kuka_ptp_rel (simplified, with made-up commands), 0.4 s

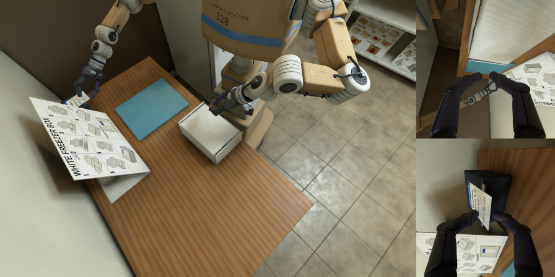R joints 73 56 -91 61 -10 -4 -83, 659 -510 899, 87 1 -50, -49 9 -86, 26, tips 0 -22 146, 0 21 147. L joints 76 41 -58 103 -71 8 -19, 434 105 986, 13 -70 -71, 98 18 0, 12, tips 0 15 146, 0 -14 147. Torso joints 468. Base. Camera 780 377 1574, -33 -32 -89, -57 82 -8

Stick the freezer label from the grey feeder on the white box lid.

R: GRIP(9.7)
R: SET_thumb({thumb_x 0.0, thumb_y 6.5, thumb_z 0.0})
R: SET_index({index_x 0.0, index_y -7.5, index_z 0.1})
L: GRIP(12.5)
